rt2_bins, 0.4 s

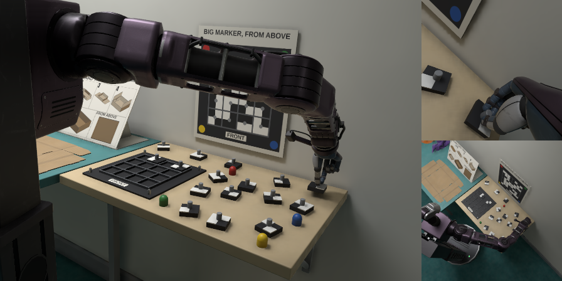R 464 -559 45, 0 0 -100, 95 -31 0, 5, tips 12 30 105, 20 48 105, 5 47 105, -8 33 53, -18 33 49. Base. Camera -483 -465 404, 94 21 -28, 23 -97 6

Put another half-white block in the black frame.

0 124 183 153 130 123 185 255 128 128 129 128 128 128 128 128 128 128 128 127 128 128 127 128 128 128
